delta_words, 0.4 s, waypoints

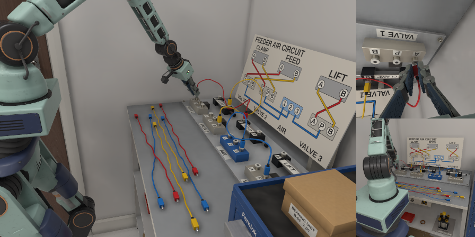R 86 420 1190, 46 79 41, -67 1 74, 12. Base. Camera 504, 1 43 90, 100 -2 0

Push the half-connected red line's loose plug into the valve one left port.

R down 23 close 12 B500500500
